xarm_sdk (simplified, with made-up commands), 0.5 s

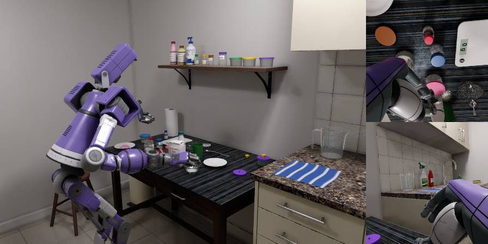R 321 -489 151, 81 -13 -58, 24 -82 52, 35, tips 15 22 124, 24 72 125, 6 72 125, -10 40 66. L 573 213 233, 47 -87 -15, 26 -3 96, 0, tips 17 -40 124, 25 -51 126, 8 -52 125, -10 -43 56. Base. Camera -665 -1526 710, 64 73 -23, 75 -67 -2
right.set_servo_cartesian([320.5, -489.2, 151.2, 137.7, -38.8, 46.2])
right.set_gripper_position(314)
right.move_thumb(15.2, 21.5, 124.1)
right.move_index(23.8, 72.0, 125.4)
right.move_middle(6.1, 72.0, 125.4)
right.move_ring(-10.0, 40.3, 66.0)
left.set_servo_cartesian([573.3, 212.6, 233.1, 98.8, 12.4, 30.4])
left.set_gripper_position(0)
left.move_thumb(16.9, -40.2, 124.1)
left.move_index(25.1, -51.2, 125.7)
left.move_middle(8.3, -52.1, 124.8)
left.move_ring(-9.8, -43.0, 55.7)
base.move(0.0, 0.0, 0.0)

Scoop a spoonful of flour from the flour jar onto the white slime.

right.set_servo_cartesian([320.5, -489.2, 151.1, 137.7, -38.8, 46.2])
right.move_thumb(15.4, 21.6, 124.1)
right.move_ring(-10.0, 40.5, 65.4)
left.set_servo_cartesian([573.4, 212.5, 233.3, 98.8, 12.4, 30.3])
left.move_thumb(22.1, -61.2, 115.1)
left.move_index(21.4, -40.9, 121.5)
left.move_middle(5.0, -39.5, 117.8)
left.move_ring(-9.8, -43.0, 55.6)
base.move(-0.1, -16.0, -2.2)
